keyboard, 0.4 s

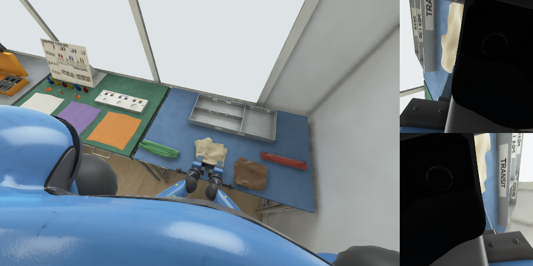R 113 861 290, 23 60 77, 18 -80 57, 28. L 3 860 324, 23 60 77, -17 80 -57, 28. Base. Camera 897, 0 86 51, 100 0 0

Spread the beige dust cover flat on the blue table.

R> d1 r11 s15 k2 L> a6 r11 s13 k2
